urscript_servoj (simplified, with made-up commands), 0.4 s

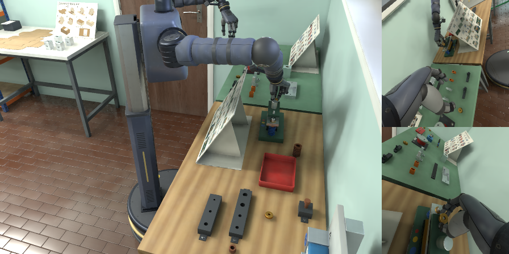R joints 100 35 -128 103 64 -24 41, 538 -92 933, -1 0 -100, 70 71 -1, 21, tips 14 27 124, 24 63 125, 6 64 125, -10 40 62, -21 39 56. L joints 103 90 -98 103 123 -75 -60, 418 399 1093, 0 0 -100, -33 94 0, 57, tips 15 -11 124, 24 -82 125, 6 -83 126, -10 -40 66, -21 -40 59. Torso joints 760. Base. Camera -6 -1329 1672, 9 82 -56, 99 -13 -4
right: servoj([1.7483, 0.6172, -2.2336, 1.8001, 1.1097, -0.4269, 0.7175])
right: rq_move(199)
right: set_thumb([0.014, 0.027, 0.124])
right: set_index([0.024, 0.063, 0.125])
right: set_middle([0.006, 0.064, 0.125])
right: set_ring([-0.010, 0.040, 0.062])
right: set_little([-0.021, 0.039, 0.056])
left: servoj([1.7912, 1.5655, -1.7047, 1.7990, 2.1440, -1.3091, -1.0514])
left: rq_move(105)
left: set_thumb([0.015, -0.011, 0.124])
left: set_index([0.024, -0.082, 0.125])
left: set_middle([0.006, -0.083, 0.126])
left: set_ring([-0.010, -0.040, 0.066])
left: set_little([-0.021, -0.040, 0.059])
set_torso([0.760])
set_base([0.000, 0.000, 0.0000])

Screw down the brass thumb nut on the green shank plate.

right: servoj([1.5813, 0.6003, -1.9944, 1.9037, 0.7332, -1.0116, 1.4925])
right: rq_move(239)
right: set_thumb([0.017, 0.044, 0.120])
right: set_index([0.022, 0.055, 0.123])
right: set_middle([0.006, 0.056, 0.122])
right: set_ring([-0.010, 0.040, 0.058])
right: set_little([-0.021, 0.040, 0.054])
left: servoj([1.7968, 1.5635, -1.6996, 1.7945, 2.1465, -1.3194, -1.0475])
left: set_ring([-0.010, -0.040, 0.065])
set_torso([0.755])
set_base([0.000, 0.000, 0.0002])
